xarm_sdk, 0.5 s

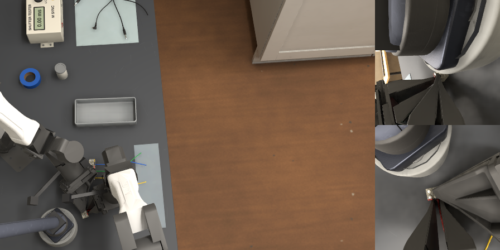R 95 -25 834, -31 14 -94, 39 92 0, 10. L 78 -8 842, -6 -81 -58, 2 58 -81, 0. Camera -23 -363 2364, 30 19 -93, 68 -73 7
right.set_servo_cartesian([95.3, -24.7, 833.7, 179.8, -20.0, 156.9])
right.set_gripper_position(113)
left.set_servo_cartesian([77.8, -7.8, 842.1, -125.7, -1.2, 176.6])
left.set_gripper_position(0)

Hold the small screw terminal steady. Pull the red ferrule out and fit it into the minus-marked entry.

right.set_servo_cartesian([96.4, -27.6, 844.0, 180.0, -20.0, 156.9])
left.set_servo_cartesian([78.3, -7.7, 842.4, -125.7, -1.2, 176.6])
